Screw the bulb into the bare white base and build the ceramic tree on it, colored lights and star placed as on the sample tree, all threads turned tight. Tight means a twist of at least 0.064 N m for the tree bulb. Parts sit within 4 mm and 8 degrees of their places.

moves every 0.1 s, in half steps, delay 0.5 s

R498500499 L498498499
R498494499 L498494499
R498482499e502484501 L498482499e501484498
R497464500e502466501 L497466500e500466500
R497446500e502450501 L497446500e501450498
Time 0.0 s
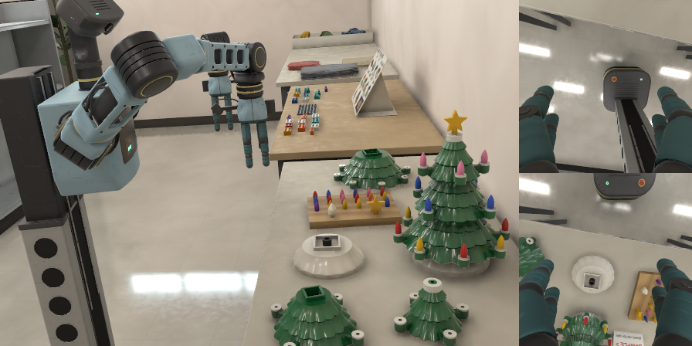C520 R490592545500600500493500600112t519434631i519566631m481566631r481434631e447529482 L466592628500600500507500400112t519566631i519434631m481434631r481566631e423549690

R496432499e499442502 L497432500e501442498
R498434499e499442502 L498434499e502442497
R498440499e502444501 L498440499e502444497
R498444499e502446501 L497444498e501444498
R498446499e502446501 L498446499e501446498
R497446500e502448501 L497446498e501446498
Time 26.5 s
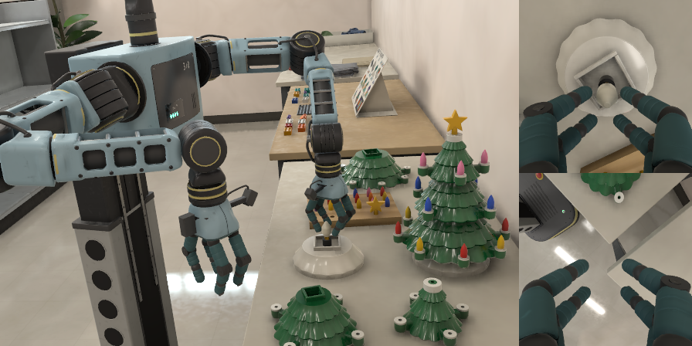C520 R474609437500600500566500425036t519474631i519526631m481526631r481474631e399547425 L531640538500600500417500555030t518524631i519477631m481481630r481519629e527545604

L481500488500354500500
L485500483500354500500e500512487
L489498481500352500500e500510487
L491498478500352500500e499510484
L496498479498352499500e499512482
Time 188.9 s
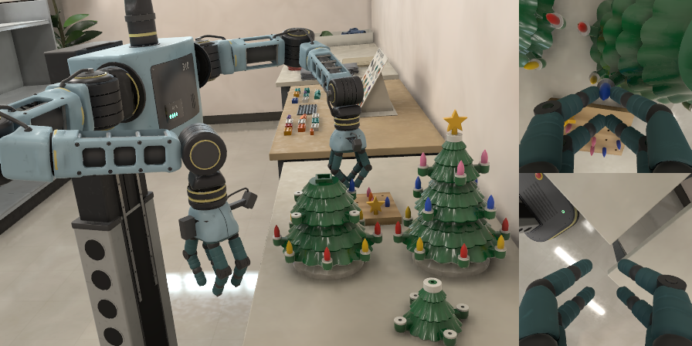C520 R474610437500600500566500425027t519478631i519521631m481521630r481479630e399545425 L545618554501600499401501489008t518511631i519487631m481494629r481506629e523543625

L499480504t500506500m500491501r500509501
L502460507t500503500i500498500r500508501
L506446515500496500500m500495501r500506501
L517450533500492500500
L531468554502484501500r500502501
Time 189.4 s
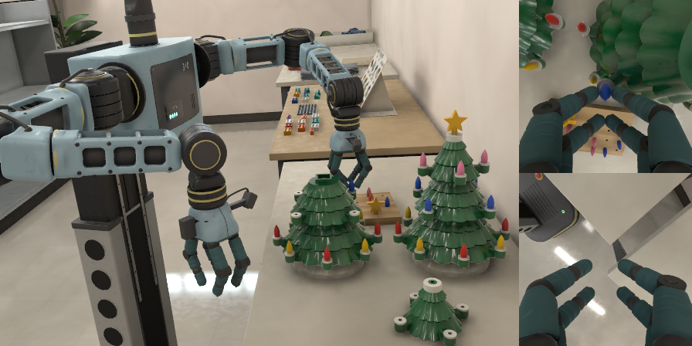C520 R474610437500600500566500425027t519478631i519521631m481521630r481479630e399545425 L545618554501600499400500490013t518514631i519485631m481492629r481508629e523543625

L547502576502478501500
L556532591500474500500
L560552599500474500500
L562562600500472500500
L562568600501472498500m500499500
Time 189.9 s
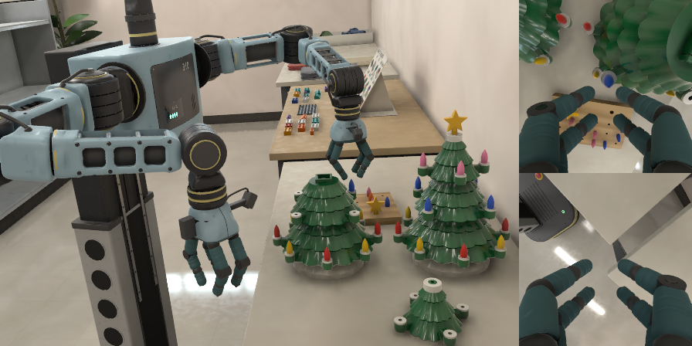C520 R474610437500600500566500425027t519478631i519521631m481521630r481479630e399545425 L546611556501600499401501488022t518519631i519481631m481482631r481518630e522541627

L562570600501472498500e486522522
Re503500500 L560574599501474498500e492520514
L560576596501474498500
L556582591501474498500
L552584583501476498500
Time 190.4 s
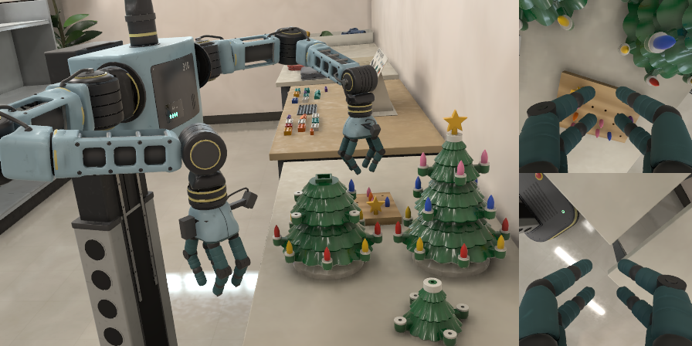C520 R474610437500600500566500425027t519478631i519521631m481521630r481479630e399545425 L558618574500600499405499470022t518519631i519481631m481482631r481519631e517545637

L540578566500482497500
L529564547500488497500
L515542527
hold
hold
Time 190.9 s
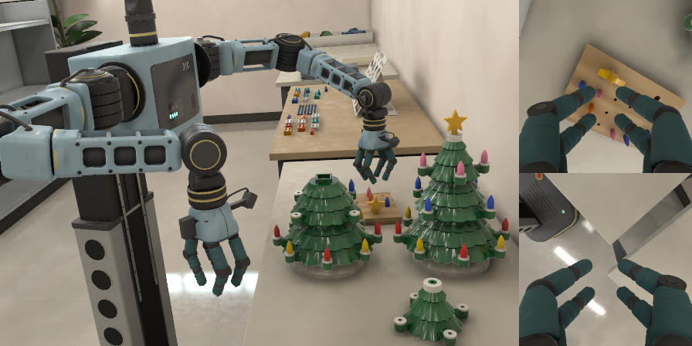C520 R474610437500600500566500425027t519478631i519521631m481521630r481479630e399545425 L569631591499600500411499454022t518519631i519481631m481481631r481519631e516548639

hold
hold
L498514499
L498526499
L498536499
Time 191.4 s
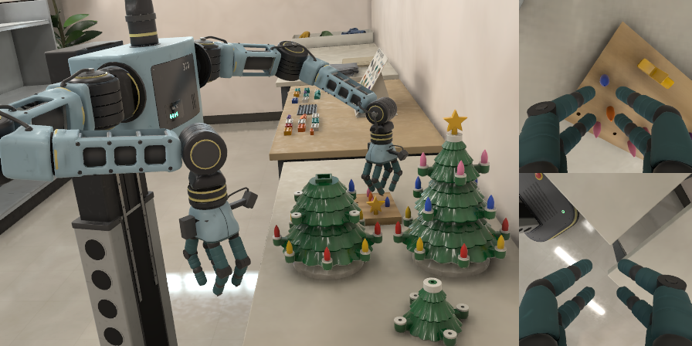C520 R474610437500600500566500425027t519478631i519521631m481521630r481479630e399545425 L575643601500600500415499447022t518519631i519481631m481481631r481519631e516554637

L500536500
L499530502
L499524502
hold
hold
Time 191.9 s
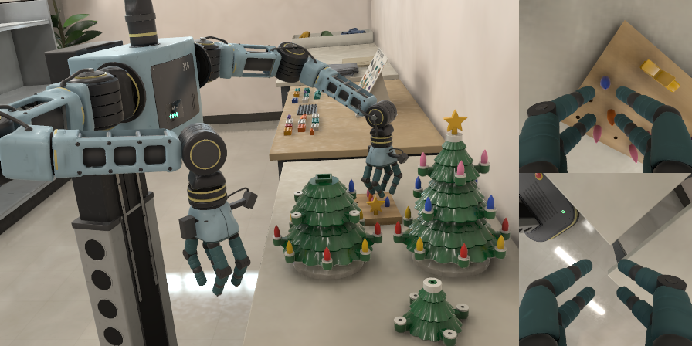C520 R474610437500600500566500425027t519478631i519521631m481521630r481479630e399545425 L575646600500600500415500447022t518519631i519481631m481481631r481519631e517555636

L497502500
hold
hold
hold
Lt500495500i500504500m500504500r500495500
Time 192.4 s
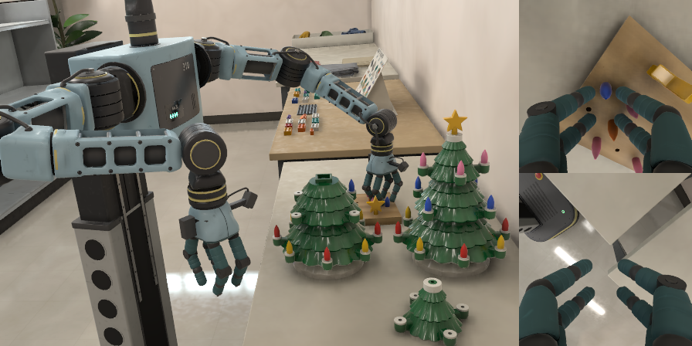C520 R474610437500600500566500425027t519478631i519521631m481521630r481479630e399545425 L575651600500600500415500447022t518519631i519481631m481481631r481519631e517558633

hold
Lt500495500i500504500m500504500r500495500
Lt500495500i500504500m500504500r500495500
Li500504500m500504500
L499496502t500499500i500500501m500502500r500499500
L499488502t500497498i500506498m500504498r500495498
L497478500t500493497i500512495m500509496r500490496
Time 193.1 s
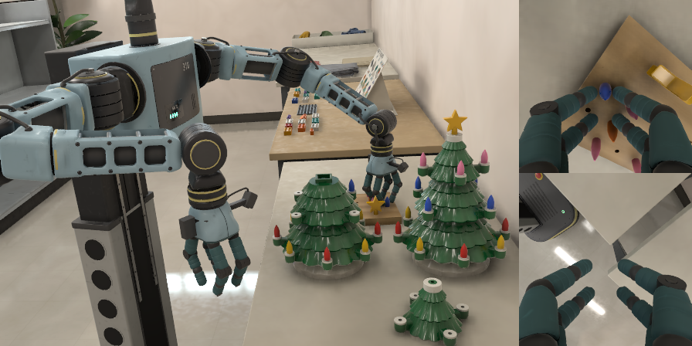C520 R474610437500600500566500425027t519478631i519521631m481521630r481479630e399545425 L575651600500600500415500447015t518515631i519484631m481484631r481515631e517558633

L497466500t500491496i500516493m500512495r500487494
L498458499i500514494
L500466500t500491496i500515494m500508497r500492496
L497480500500498500500
Lt500491497
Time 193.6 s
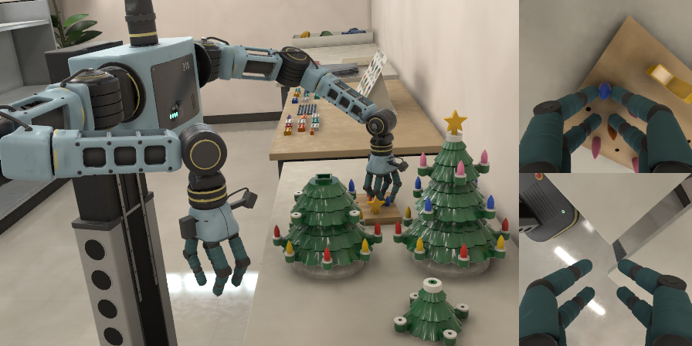C520 R474610437500600500566500425027t519478631i519521631m481521630r481479630e399545425 L575651600500600500415500447010t518512631i519485631m481489630r481510630e517557634

hold
hold
hold
L493478487500490500500t500493497i500512495m500504498r500495498
L483458469500478500500t500495498i500509496m500502499r500498499
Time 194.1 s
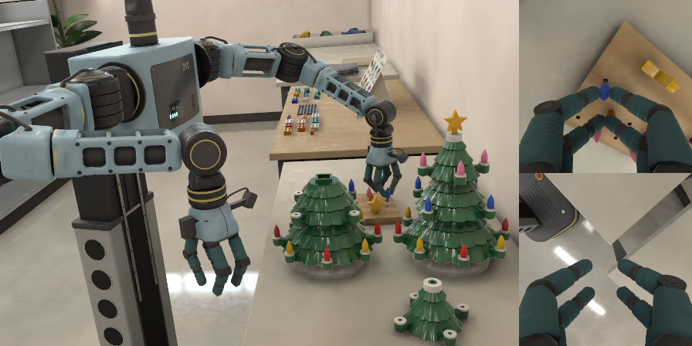C520 R474610437500600500566500425027t519478631i519521631m481521630r481479630e399545425 L575645600500600500416500446008t518511630i519486631m481493629r481505628e517555636

L468434443500458500500t500496499i500508498m500501500r500499500
L458420420500440500500i500507498m500500501r500499500e507462498
L447416402500424500500t500497499i500506498m500499500r500501500
L444418389499416502500
L441420382499412502500i500505498m500499500r500501500
L443420381499410502500t500497499
